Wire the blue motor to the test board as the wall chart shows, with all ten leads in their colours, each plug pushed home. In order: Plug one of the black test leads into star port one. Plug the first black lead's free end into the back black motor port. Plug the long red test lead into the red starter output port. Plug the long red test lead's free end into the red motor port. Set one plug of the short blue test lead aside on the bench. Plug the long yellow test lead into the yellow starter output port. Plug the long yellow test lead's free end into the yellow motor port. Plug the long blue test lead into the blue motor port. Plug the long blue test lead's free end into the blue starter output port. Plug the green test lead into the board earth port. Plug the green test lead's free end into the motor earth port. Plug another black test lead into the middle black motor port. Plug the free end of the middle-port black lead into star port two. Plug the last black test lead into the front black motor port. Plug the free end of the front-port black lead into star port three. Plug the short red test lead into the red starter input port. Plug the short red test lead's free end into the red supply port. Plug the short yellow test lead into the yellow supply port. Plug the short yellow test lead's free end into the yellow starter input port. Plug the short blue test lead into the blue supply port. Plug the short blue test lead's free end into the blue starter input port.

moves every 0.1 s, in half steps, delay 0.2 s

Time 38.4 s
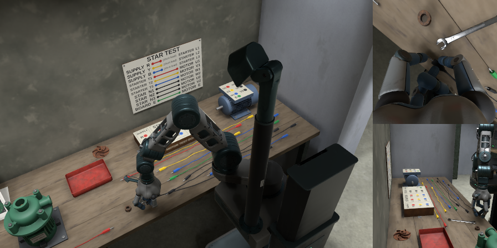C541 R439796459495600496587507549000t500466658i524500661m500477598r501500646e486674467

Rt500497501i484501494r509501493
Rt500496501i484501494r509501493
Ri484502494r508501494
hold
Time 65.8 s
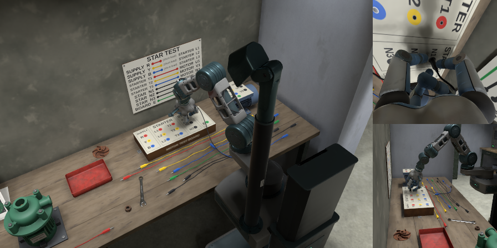C541 R481785596504590542508457590000t500466657i517500653m500477599r482500655e512679527

R501498498i502500503r499500501
R500488497497494497500i503500503
R500476497495486493500
R499460494492478491500i501500501
R499448492490470487500
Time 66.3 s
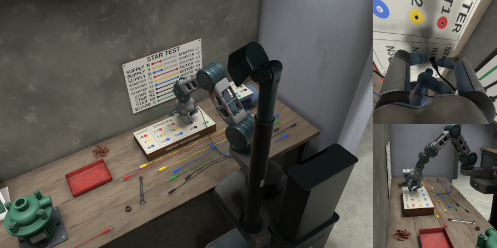C541 R481783595504591541505459591000t500465657i519500657m500477599r480500657e512678527

R499434492490468487500
R501426490489468488500
R507430485489466488500
R519442480489466488500
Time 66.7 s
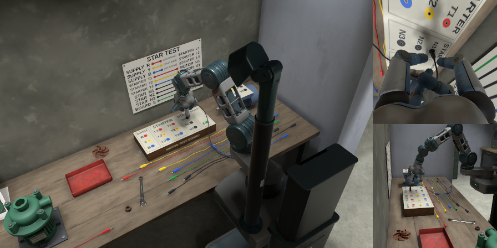C541 R480771594503593536481465592000t500465657i520500658m500477599r480500657e517674524

R539468472489466488500
R556492464491466489500
R569508458489466491500
R576516456489468491500e565484484
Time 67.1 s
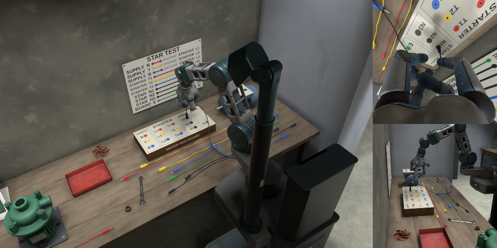C541 R486762588503595530456474586000t500465657i520500658m500477599r480500657e524670519

R580522455489466491500
R583524454489466491500
R578522453488466493500
R577522455488466493500
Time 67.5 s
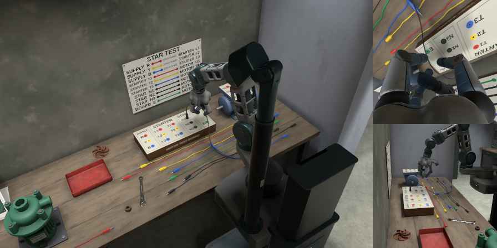C541 R502765579502597524434483573000t500465657i520500658m500477599r480500657e538666515

R580526455490466494500
R577530455490466494500
R574532455488466495500
R573536457488464495500
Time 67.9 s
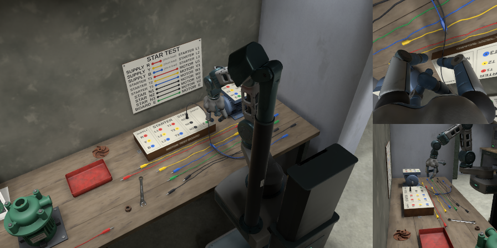C541 R519771568501598517417491555000t500465657i520500658m500477599r480500657e550664510

R576538456490464497500
R574538458490466497500e554500504
R573538457490466497500e559502510
R576538456490464497500e558504509
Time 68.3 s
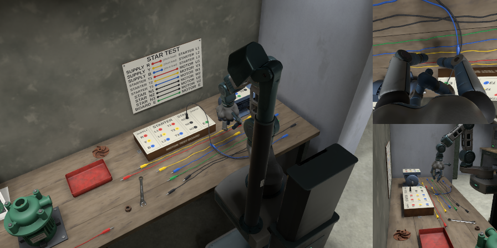C541 R535778559501599510405497531000t500465657i520500658m500477599r480500657e560663507

R573538457490464499500e553504508
R571536458490466499500e549506507
R558528468493474499500e536506504
R536518478494484501500e523506501
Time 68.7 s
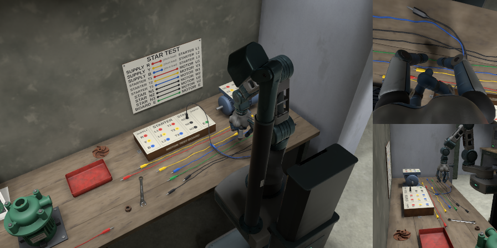C541 R551787549501600503400500505000t500465657i520500658m500477599r480500657e572664509

R515510489497492500500
hold
hold
hold
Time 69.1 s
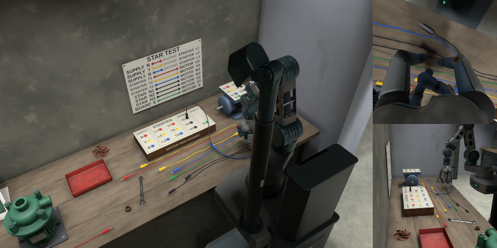C541 R557790545500600500400500494000t500465657i520500658m500477599r480500657e577665510

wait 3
R501498498500508500500
R501498496500516500500e509502495
R501498493500526500500
R501498490500534500500e515504492
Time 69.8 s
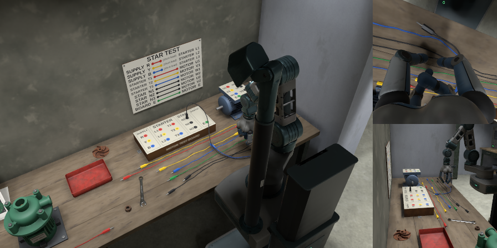C541 R557790545500600500400500497000t500465657i520500658m500477599r480500657e577665510

R499498492502538501500e515504489
R502498488502538501500e513504487
R499498492499538502500e512504489
R501498490499538502500e513506487
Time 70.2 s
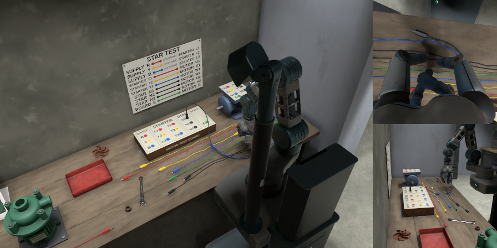C541 R558790543501600501402501520000t500465657i520500658m500477599r480500657e580666508

R501498490500538500500e513508485
R501498490500538500500e512506486
R499498489500536500500e507502488
R501498490500536500500e505502488
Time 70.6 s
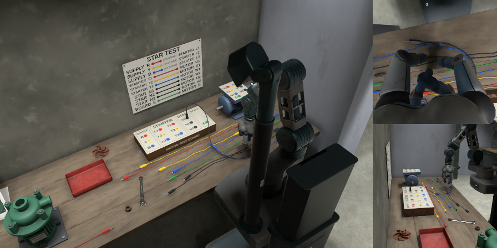C541 R558789541500600500412500547000t500465657i520500658m500477599r480500657e582667505

R501498490500538500500e507502485
R501498490500538503500
R501498490500538503500
R501498490500536500500
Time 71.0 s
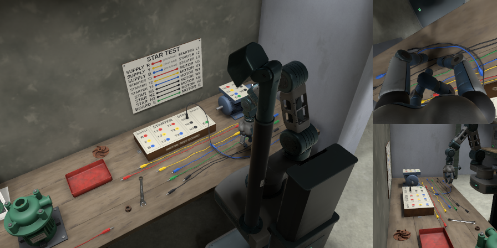C541 R558789539501600500428500569000t500465657i520500658m500477599r480500657e584668502

R501498490500536500500
R499498492500538500500
R499498492500538500500
R501498490500538500500
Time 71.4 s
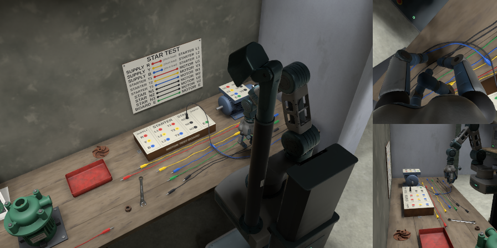C541 R558789537500600501450500586000t500465657i520500658m500477599r480500657e585667500

R502498488500538500500e506506484
R501500490500538500500
R501500490499536502500
R499500492499536502500
